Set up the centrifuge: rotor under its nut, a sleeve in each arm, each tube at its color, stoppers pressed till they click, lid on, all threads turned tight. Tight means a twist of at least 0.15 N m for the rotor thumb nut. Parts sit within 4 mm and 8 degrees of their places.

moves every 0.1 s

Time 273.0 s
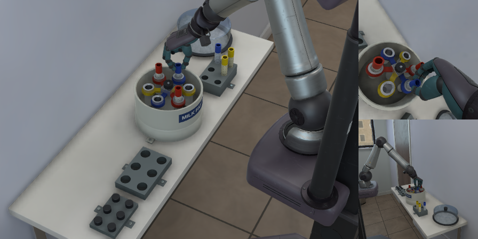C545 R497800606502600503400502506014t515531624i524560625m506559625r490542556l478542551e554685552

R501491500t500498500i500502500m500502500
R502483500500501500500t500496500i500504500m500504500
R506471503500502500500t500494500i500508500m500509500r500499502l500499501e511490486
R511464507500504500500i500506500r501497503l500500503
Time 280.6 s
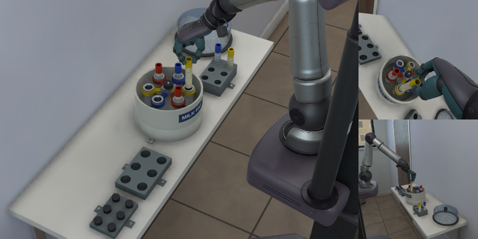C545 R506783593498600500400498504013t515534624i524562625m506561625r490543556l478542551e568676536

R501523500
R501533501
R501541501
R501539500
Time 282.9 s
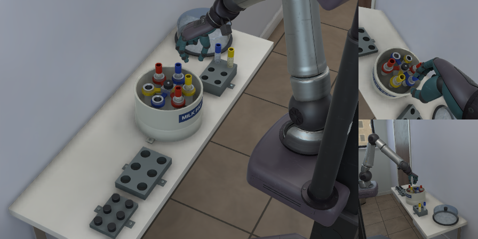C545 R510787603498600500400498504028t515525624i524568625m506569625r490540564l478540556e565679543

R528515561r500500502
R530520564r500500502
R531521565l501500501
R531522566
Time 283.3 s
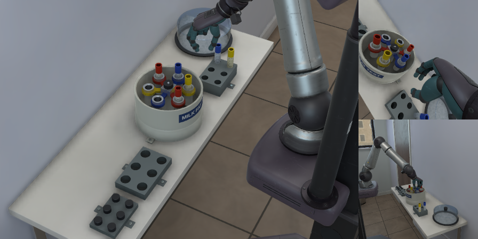C545 R519793623499600500400499503028t515525624i524568625m506569625r490540566l479540558e561685557

R530521565500500499500l500500501e500534552
R530522565
R528522560l500499501
R525525552
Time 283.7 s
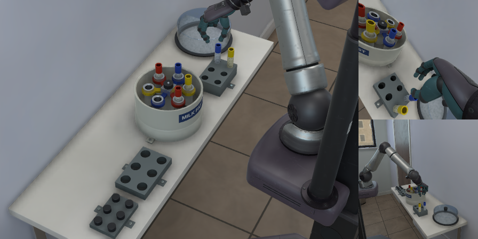C545 R528800643500600499400500503028t515525624i524568625m506569625r490540566l478539559e561696573

R518524538
R511522523
R505516511
hold
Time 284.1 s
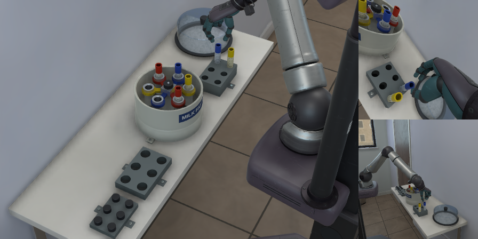C545 R531807651500600499400500503028t515525624i524568625m506569625r490540566l478539560e562705582

R501504500
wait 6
R500499498
hold
hold
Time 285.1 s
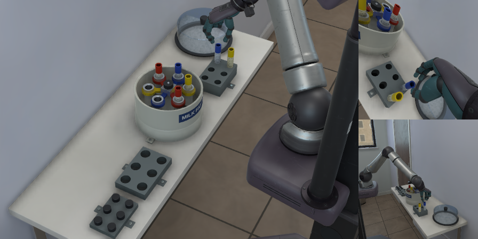C545 R531807651500600500400500503028t515525624i524568625m506569625r490540566l478539560e562705582

hold
R500499499
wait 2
R500503499
R501508499
R501513499
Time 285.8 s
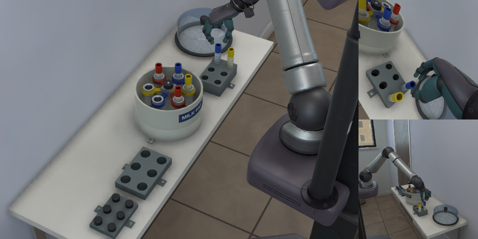C545 R531809651500600500400500503028t515525624i524568625m506569625r490540566l478539560e562705582

R501516499
R500514498
R500511499t500505500i500496500m500496500
R500508499
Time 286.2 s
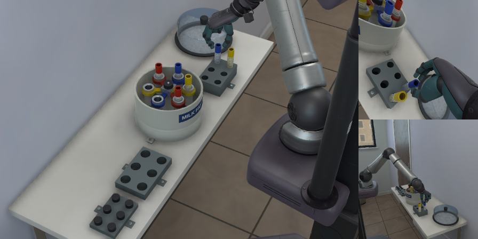C545 R531813651500600500400500503024t515528624i524566625m506567625r490540566l478539560e562708584

R501506499i500496500m500496500
Rt500504500i500496500m500496500
Rt500504500i500496500m500496500
Rt500504500i500496500m500496500
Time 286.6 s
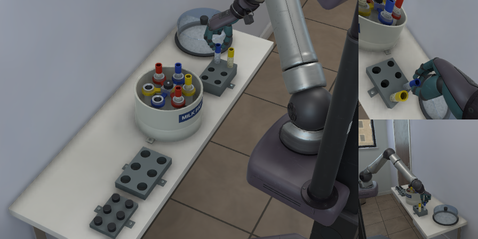C545 R531815651500600500400500504016t515531625i524562625m506562625r490540566l478539560e562709585

Rt500499500i499500500m500498500
Rt501506498i499498499m500498499r500500499l501500499
R500500499t502513496i499495498m500496498r500500497l501500498
Rt502518494i499492498m500494497l501500497
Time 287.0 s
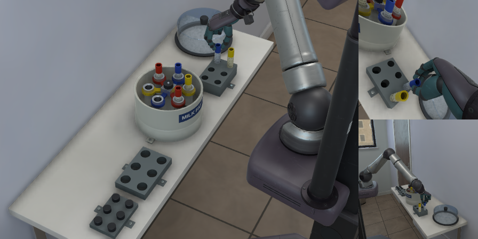C545 R531815651500600500400500503013t515533624i524561625m506561625r490540564l479539558e562709585

Rm500493497r500500497
R500495499t501515495i498492497r500500497l501500497
R500487499r500500497
R500473499r500500497l500501498
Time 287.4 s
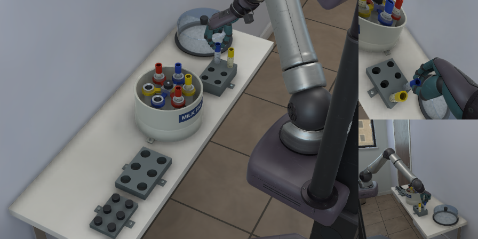C545 R531813651500600500400500503012t515534624i523561625m506561625r490540561l479539555e562708584

R500455498500499500500r500500497l500500498e503479484
R499441496e504474478
R497432493500497500500r500501497l500501498e504471474
R492431486500497500500e501470469
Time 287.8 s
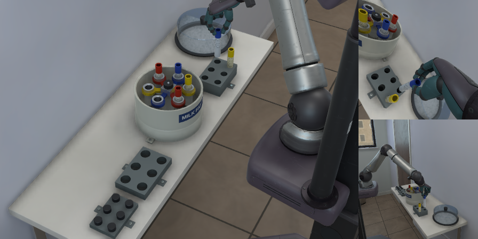C545 R530796650500600500400500502012t515534624i523561625m506561625r490541558l479540552e562701578

R486433478500496499500e499469465
R479440468500496499500
R473448458500496500500i499492498r500501499l500501499
R468458451500496500500
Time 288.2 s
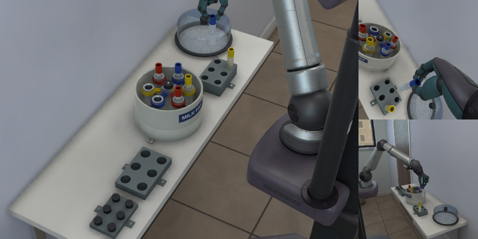C545 R524777640500600500400500498012t515534624i524561625m506561625r490541556l478541551e562691567

R464468445500496500500
R462476442500496500500r499502499l500501500
R461482441499496500500
R460485440499496500500
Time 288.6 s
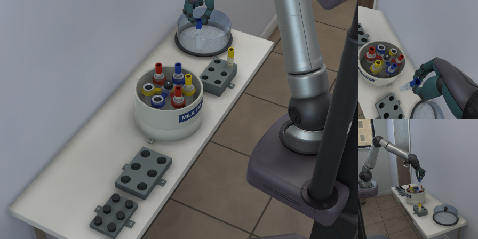C545 R512770623500600500400500493012t515534624i524561625m506561625r490543556l478542551e561683553

R460486440500496500500
R460487439500496500500e508487466
R460488439500496500500
R460491439500496501500
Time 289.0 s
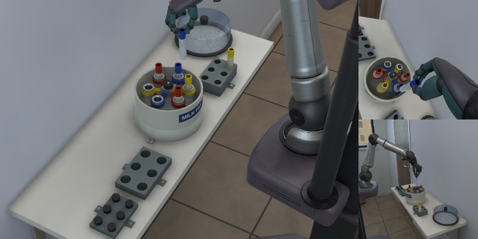C545 R499766604500600500401500489012t515534624i524561625m506561625r490543556l478542551e563678541

R460495439500495501500
R461504441500495501500
R463516445499496500500
R469529453499496500500
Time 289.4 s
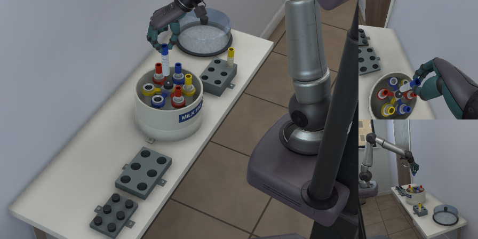C545 R486768586500600500401500484012t515534624i524561625m506561625r490543556l478542551e564677534

R478537466
R487537479500497500500
R495530490
R499520495
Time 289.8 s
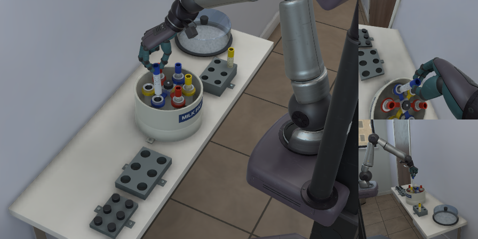C545 R482779579500600500402500481012t515534624i524561625m506561625r490543556l478542551e560678536

hold
hold
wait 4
R502500501
hold
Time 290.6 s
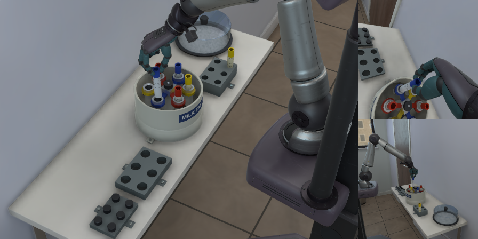C545 R482781579500600500402500481012t515534624i524561625m506561625r490543556l478542551e559678537

hold
hold
hold
R502501501499500502500
R503503502498500504500
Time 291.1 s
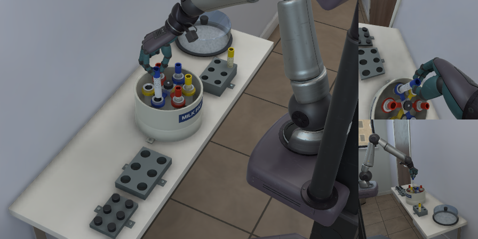C545 R482781579500600500402500481012t515534624i524561625m506561625r490543556l478542551e559679537

R503505502
R502505501
R501505500499500501500
R501507500
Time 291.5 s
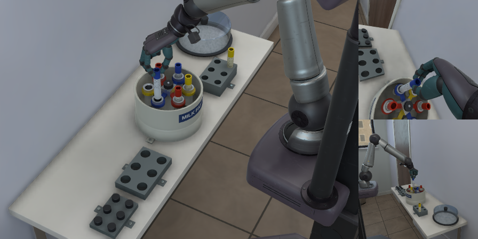C545 R482782580497600498402497481012t515534624i524561625m506561625r490543556l478542551e559679538

R501514500
R502523499
R502534499
R503541499e487512524
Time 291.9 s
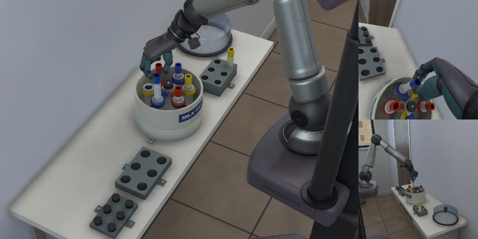C545 R482789579497600497402496481012t515534624i524561625m506561625r490543556l478542551e556681541

R502538499
R502530499
R502518499
hold
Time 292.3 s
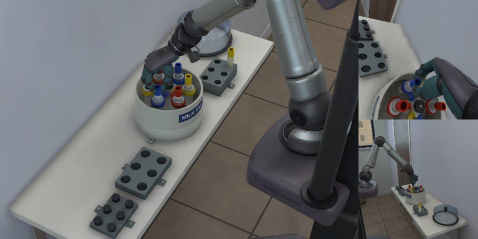C545 R482799579497600497402497481012t515534624i524561625m506561625r490543556l478542551e553684547

Rt502514496m500492497
hold
hold
R501499500t501507498i499496499m500496499
R501497500t500501500i500499500m500499500
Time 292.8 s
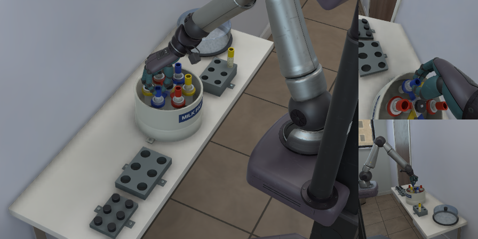C545 R483800579497600497402496481013t515533624i524561625m506561625r490543556l478542551e553684548

R501490500t500498500i500502500m500502500
R502481501500502500500t500497500i500504500m500504500
R507467507500504500500t500494500i500507500m500506500r500499502l500499501
R515457515500506500500i500506500m500506500r500498504l501498503
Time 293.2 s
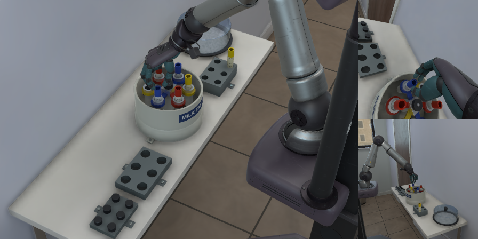C545 R483794580497600497401497484024t515528624i524567626m506567625r490543557l478542552e555682545

R526462528500508500500m500503500r501497505l501498506
R537474539500509499500i500501500r500499506l500499503
R545491548500509499500l500500502
R548503552500509499500r500501503l500500502
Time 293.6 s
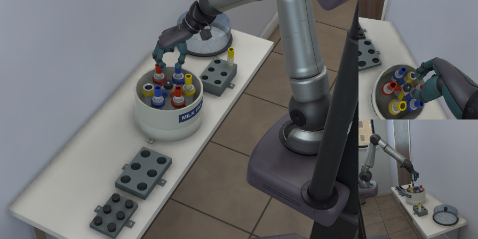C545 R494786592497600498400497493028t514526624i524569625m506569625r490541563l478540556e560679541

R550510553501509499500t501499500r500500502
R550512554501509499500r500500502
R550513554501509499500l501500501e505509528
R550513554500509499500r500499501l501500501
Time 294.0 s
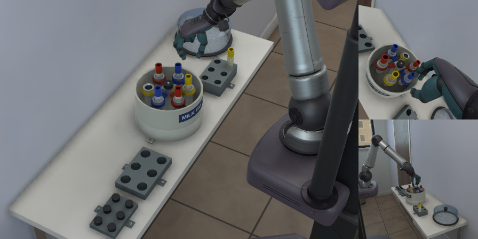C545 R509790609498600499400498502029t515525624i524569625m506569625r490541565l478540558e561682548

R550513554500510499500
R550513553500510499500l500499501
R550513553501510499500
R550513553501509499500
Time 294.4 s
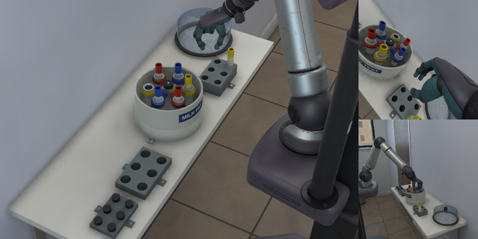C545 R524794626499600499401499513029t515525624i524569625m506569625r490540566l478539559e562686558

R549515553501509499500
R547519551501509499500e510523537
R540525543501508500500
R531529532501507500500
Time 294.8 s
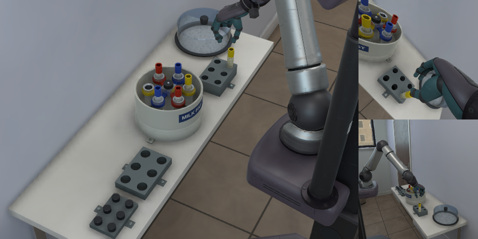C545 R538800642499600499402500522029t515525624i524569625m506569625r490540566l478539559e565692570

R519527519501505500500
R511522510501504499500
R504513504
R502506501
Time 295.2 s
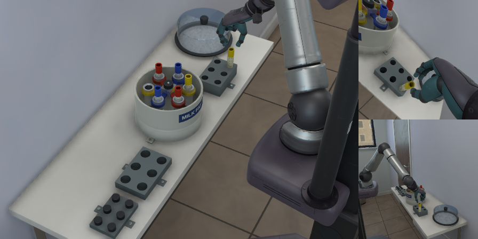C545 R542807645500600500403500526029t515525624i524569625m506569625r490540566l478539559e566697576

hold
R501500499500500500500
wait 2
R500504498
R500508498
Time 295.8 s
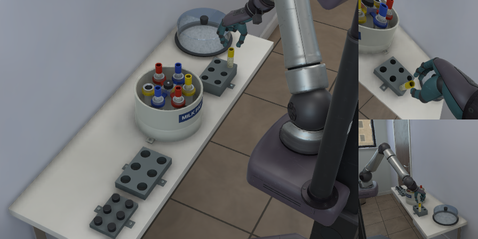C545 R542808646500600500404500526029t515525624i524569625m506569625r490540566l478539559e566698576

R500514498
R500516498
R500514498
R500511498t500505500i500494500m500495500
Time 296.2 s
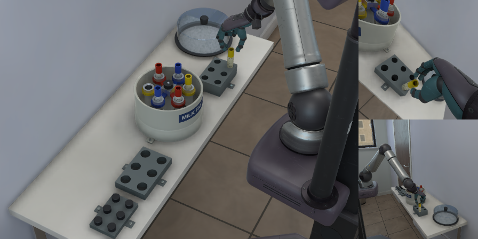C545 R542813645500600500403500526028t515525624i524568626m506568625r490540566l478539559e566700578

R500508498
R500506499i500494500m500495500
R500504499t500504500i500494500m500495500
Rt500504500i500494500m500495500
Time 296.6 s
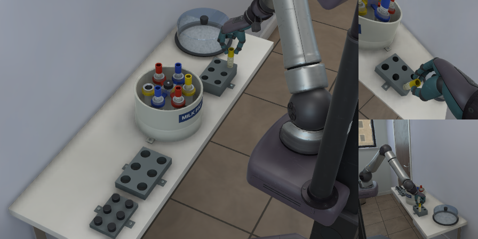C545 R542815645500600500404500526016t515530625i524561626m506561625r490540566l478539559e565701579

Rt500499500i499499500m500495500
Rt500503499i499497499m500499499
Rt501511497i499495498m500497498r500501498l501500499
Rt501517495i499492497m500495497r500500497l501500497
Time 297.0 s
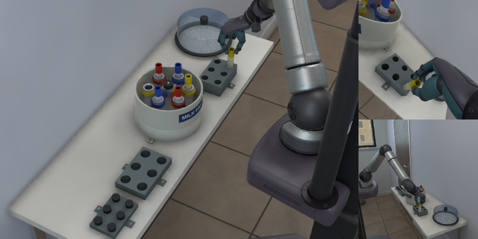C545 R542815645500600500403500526014t515531624i524559626m506560625r490540565l479539559e565701579

Rr500500497
Ri498492497m500493497r500500497l501500497
R500499498r500500497
Rt502515495r500500497l501501498
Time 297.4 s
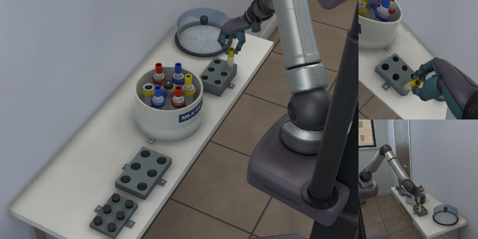C545 R542815645500600500404500526013t515532624i524559625m507560625r490540561l479539555e565701579

Rt502516495m499493497r500500497l500500498
Rl500500498
Ri498491497r500501497l500501498
hold
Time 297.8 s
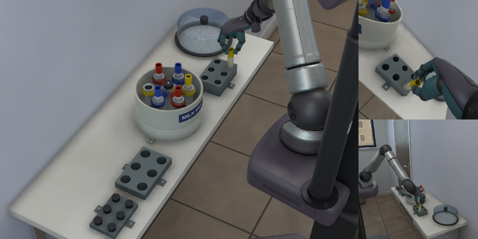C545 R542815645500600500403500526012t515532624i524559625m506560625r490541558l479540552e565701579

hold
R500492499t501516495r499501499l500501499
R500482499
R500464499
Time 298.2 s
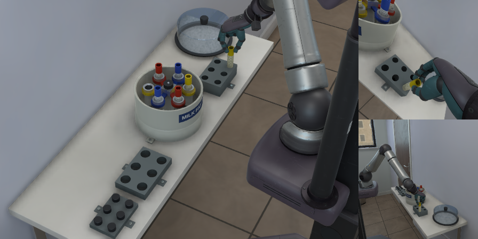C545 R542812645500600500403500526012t515532624i524559625m506560625r490541557l479541551e565700578

R500449498500499500500r500502499
R495438494500497500500e502474470
R488434489500495500500
R478437481500494500500
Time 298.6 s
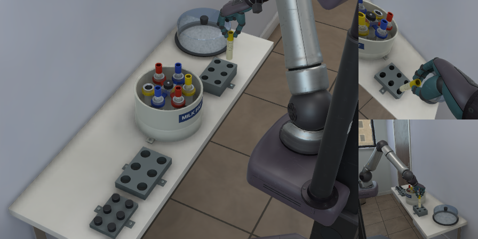C545 R539794643500600500403500523012t515532624i524559625m506560625r490543556l478541551e565693570

R469443475500493500500
R461451468500493500500
R455459464500493500500
R451466460499492500500
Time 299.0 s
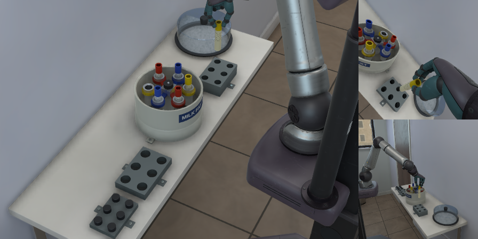C545 R527779634500600500401500516012t515532624i524559625m506560625r490543556l478541551e564685558

R449472458499492500500
R447475457499492500500
R447477457500493500500
R446478456500493501500e499491475
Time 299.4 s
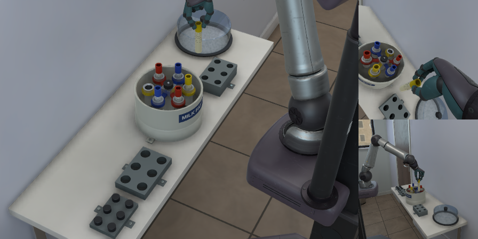C545 R511771621500600500400500507012t515532624i524559625m506560625r490543556l478541551e562681548

R446479457500493501500e500492478
R446480456500493501500
R446481457500493500500
R445487456500492500500
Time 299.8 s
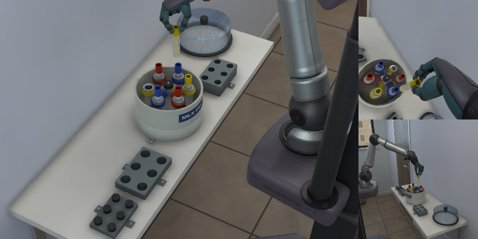C545 R494765608500600500400500500012t515532624i524559625m506560625r490543556l478541551e561679541

R446495456500492500500
R450511459500492501500
R457527464500493501500
R469538474500494501500
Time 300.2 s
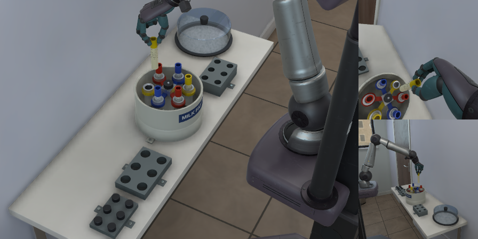C545 R478769595500600500400500491012t515532624i524559625m506560625r490543556l478541551e557680539

R481541483500495500500
R491535491500496500500
R497526496
R500515499
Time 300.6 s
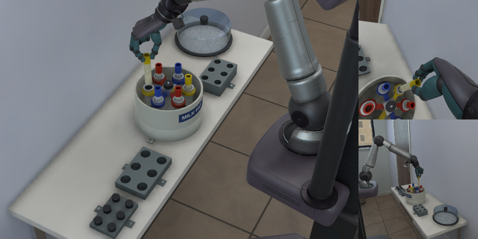C545 R474780592500600500401500487012t515532624i524559625m506560625r490543556l478541551e552683543

hold
hold
R501500500
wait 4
R502499501
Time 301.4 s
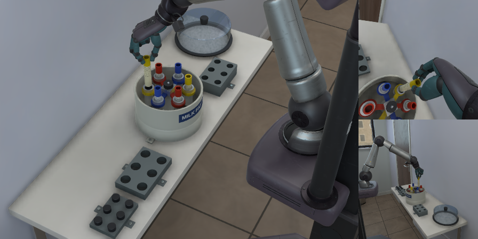C545 R474781592500600500401500487012t515532624i524559625m506560625r490543556l478541551e551683543

hold
hold
R502501501500500501500
R502503502
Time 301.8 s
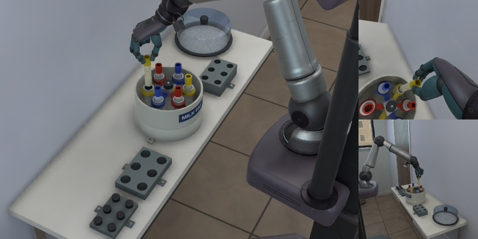C545 R474781592500600500401500487012t515532624i524559625m506560625r490543556l478541551e551683543

R502504501
R501504501500500501500
R501505500
R501507500t500516495l500501500
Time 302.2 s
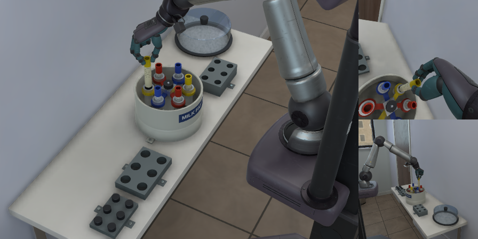C545 R474783593499600500401499487012t515532624i524559625m506560625r490543556l478541551e551683544

R501514499e498504509
R501522499
R501534498
R502541499
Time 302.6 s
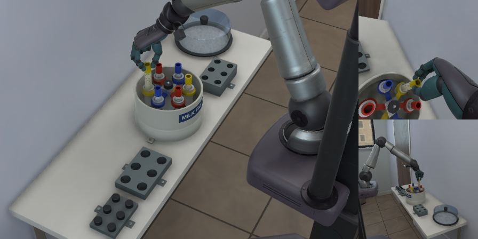C545 R474790593499600500401499487012t514532624i524559625m506560625r490543556l478542551e550685547

R501539498
R502530499
R502518499
hold
